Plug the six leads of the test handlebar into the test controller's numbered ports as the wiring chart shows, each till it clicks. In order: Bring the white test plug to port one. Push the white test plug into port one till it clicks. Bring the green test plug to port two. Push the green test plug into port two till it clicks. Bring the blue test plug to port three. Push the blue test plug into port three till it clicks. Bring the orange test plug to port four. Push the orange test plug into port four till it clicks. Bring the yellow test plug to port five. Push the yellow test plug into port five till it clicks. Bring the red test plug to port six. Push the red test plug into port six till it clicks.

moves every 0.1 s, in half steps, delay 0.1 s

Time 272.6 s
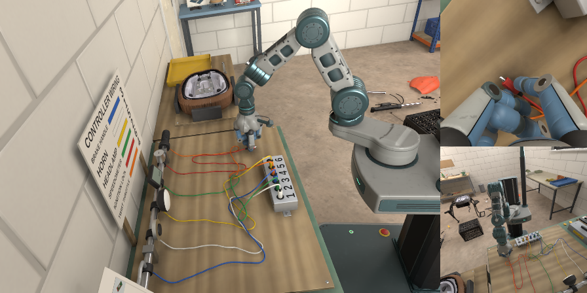C537 R510694500499600500401499487000t500519632i513500659m500481597r486500659e564581487

R500472500
R500476500
R500486500
R500494500
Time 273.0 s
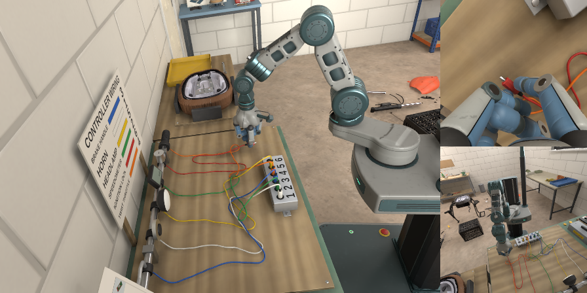C537 R511689500499600500401499487000t500519632i513500659m500481597r486500659e567580487

hold
hold
hold
R504490500498496498500
R506476500500494500500
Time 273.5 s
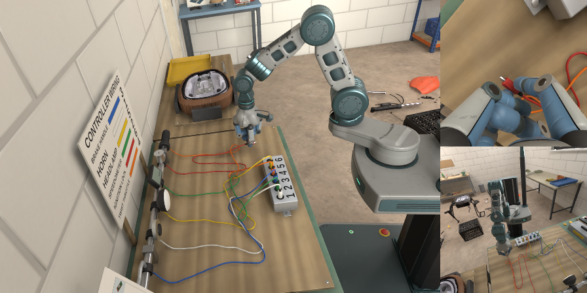C537 R511688500500600500401500486000t500519632i513500659m500481597r486500659e567580487

R510458501500490500500e534490502
R516446495500486500500
R521446483500484500500
R525456462500482498500
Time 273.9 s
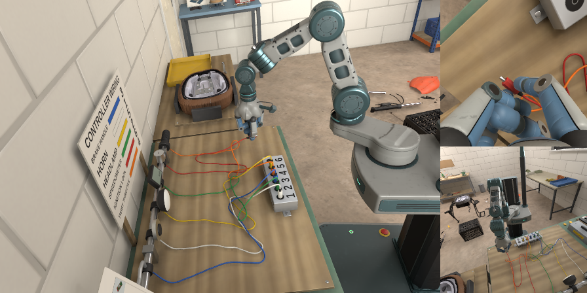C537 R513679500499600500402499478000t500519632i513500659m500481597r486500659e573578487

R526474436500480498500
R531490420500482498500
R540500416498482500500
R551504423498482500500
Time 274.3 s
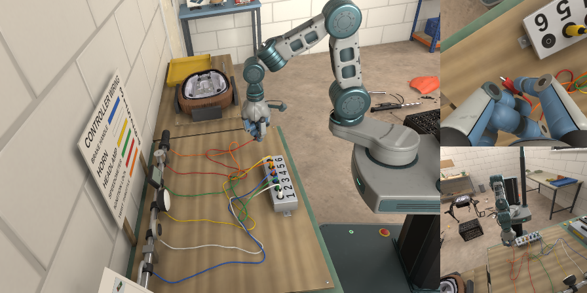C537 R520675484499600500407500464000t500519632i513500659m500481597r486500659e584575480

R564510440500482500500
R569516457500482498500
R562522472498482498500
R545526483498484498500e521498511
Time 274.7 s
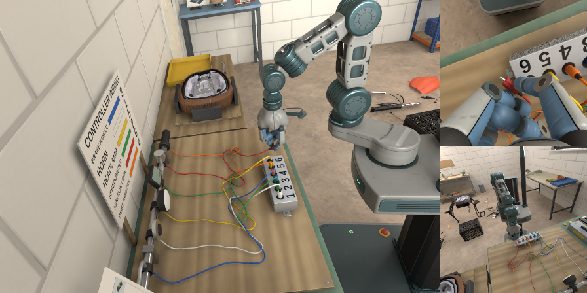C537 R534678473499600501412500452000t500519632i513500659m500481597r486500659e594574479

R527526492498488498500e503498512
R512520497500492500500e493500510
R504510500500496500500
hold
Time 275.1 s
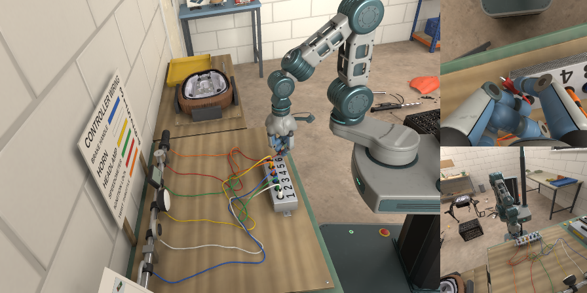C537 R537682472500600501416500446000t500519632i513500659m500481597r486500659e595574481

R498500500
hold
hold
R500504500
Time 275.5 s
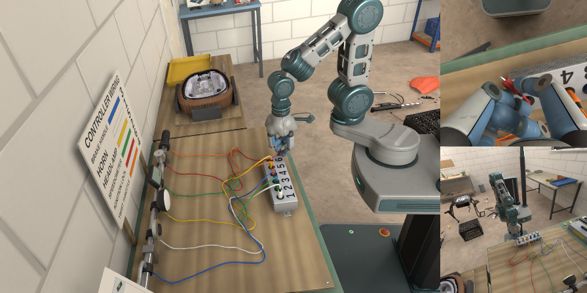C537 R537682472500600500416500446000t500519632i513500659m500481597r486500659e594574481

R500510500
R500512498502498494500
R498510498507498488500
R496506498513500479500
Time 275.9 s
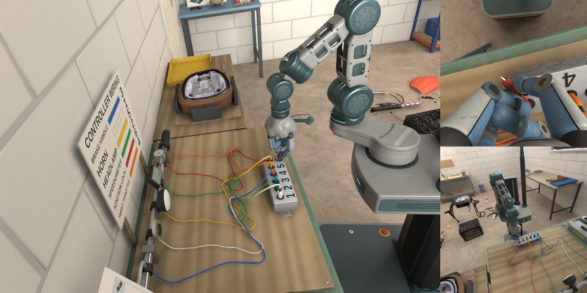C537 R537684472504600502416505445000t500519632i513500659m500481597r486500659e590574480

R494502498518500473500
R494504496522500469500
R494504496522500467500
R494504496522500467500
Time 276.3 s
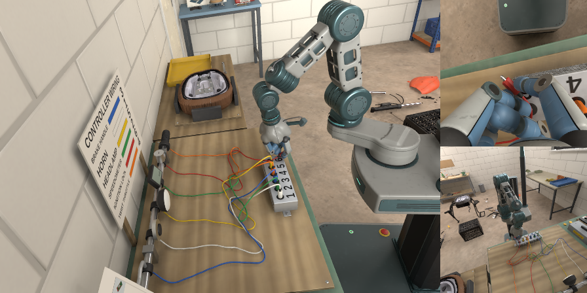C537 R537684472525596516420529448000t500519632i513500659m500481597r486500659e575576472

R496506498522500469500
R498506498520500471500
R498508498518500475500
R498510498511500485500
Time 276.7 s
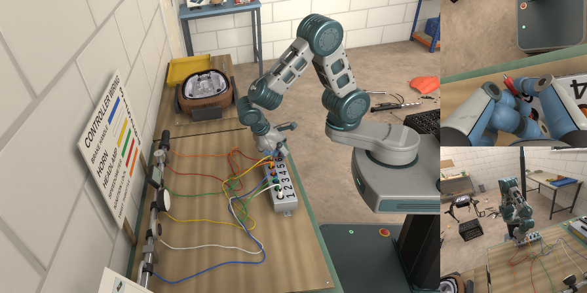C537 R536685472544585528428552454000t500519632i513500659m500481597r486500659e560581464

R500512500
R500514500i498500497r503500497
R500514500i499500498
hold
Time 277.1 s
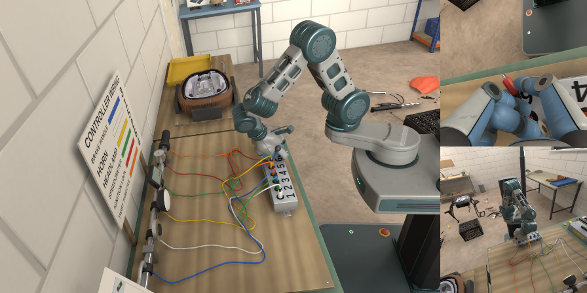C537 R537686471546584529430555455000t500519632i514500658m500481597r484500659e557583462

Ri496500497r508500495
Ri494500497r512500494
R498506500i492500498r513500494
Ri494500500r511500496
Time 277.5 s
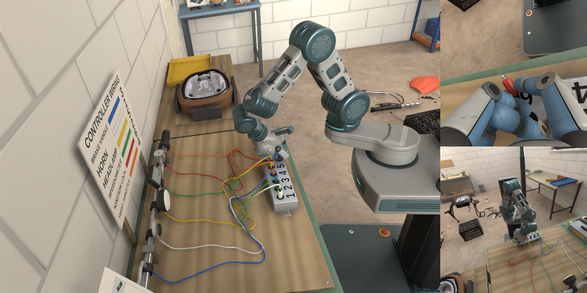C537 R537686471546584529430555455000t500519632i514500657m500481597r485500658e557583462

R498502500
R498498502i494500499r511500496
R498496502i492500498r512500495
Ri490500496r513500494
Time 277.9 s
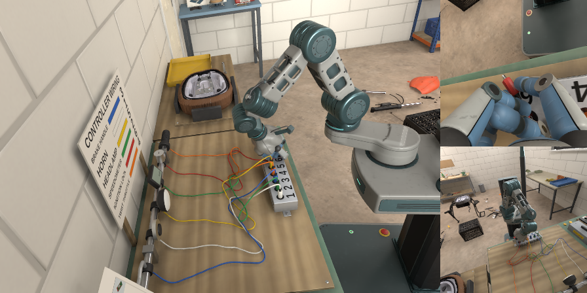C537 R536686472546584529430555454000t500519632i514500660m500481597r485500659e557583462

R500498500i487500494r514500493
Ri489500494
Ri490500495r514500493
Ri488500494
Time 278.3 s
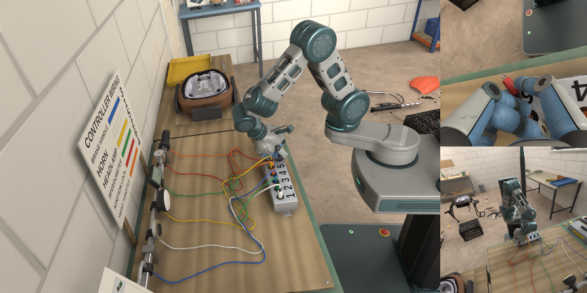C537 R536685472546584529430554454000t500519632i515500660m500481597r486500659e558582462

Ri485500493
Rr514500493
hold
hold
hold
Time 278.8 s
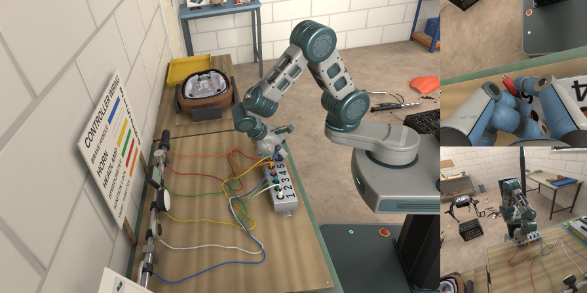C537 R536685472546584529429554455000t500519632i514500660m500481597r486500659e558582462

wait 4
R500496500
R500492500
R500484500494496504500
R500476502485492507500
R500470504475486512500
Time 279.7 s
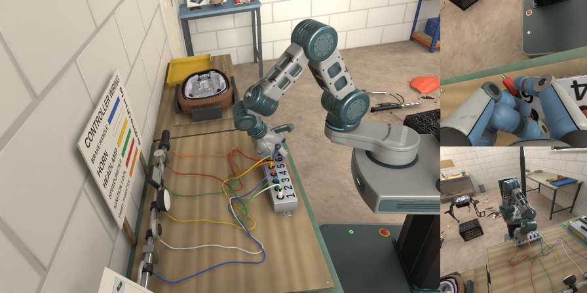C537 R536683471544586528429552452000t500519632i514500660m500481597r486500659e562580465

R498468504465482518500
R498466504456478521500
R497466508454476523500
R495470508452474523500
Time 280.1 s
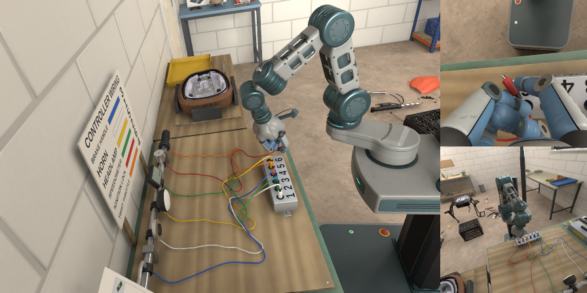C537 R535678472531594513432531434000t500519632i514500660m500481597r486500659e574576473

R489474509452474523500
R483480511450476523500
R479488513450476523500
R475496514450474523500
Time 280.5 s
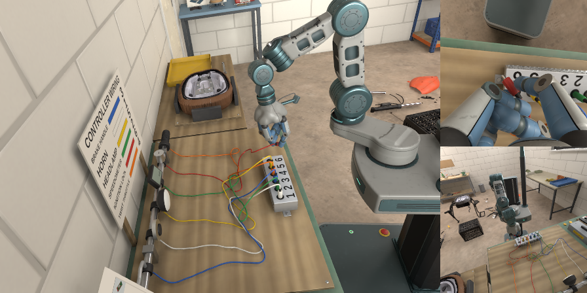C537 R532672473513597481445491417000t500519632i514500660m500481597r486500659e586575485

R473500514450474523500
R475504512450476523500
R480508507450476523500
R488516499450476525500
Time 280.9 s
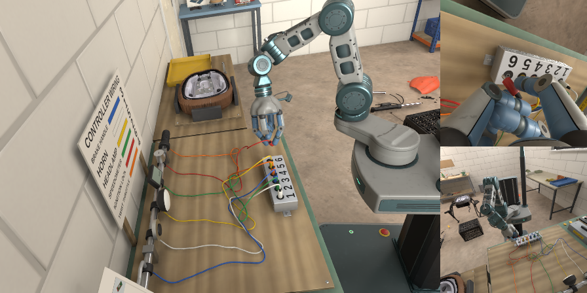C537 R527671474504587451466455418000t500519632i514500660m500481597r486500659e579579498

R494520494452476525500
R499522490452476523500
R501524488454476521500
R501526488461482517500
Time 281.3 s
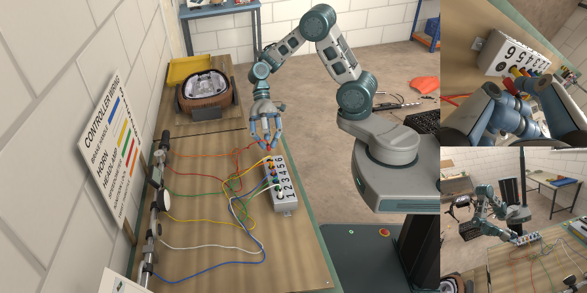C537 R526675472502566425490426434000t500519632i514500660m500481597r486500659e568590512

R501524490471486514500
R501518492483492509500
R500512494
hold
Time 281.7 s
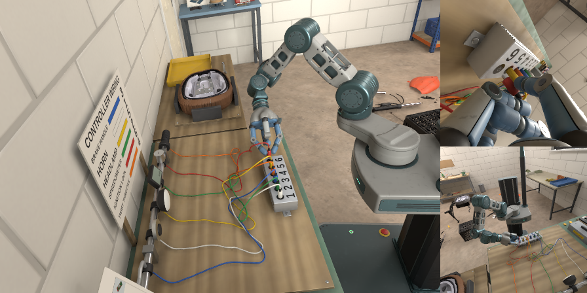C537 R526679470504553415502415447000t500519632i514500660m500481597r486500659e563598518

hold
hold
R500504500498500500500
R500508502
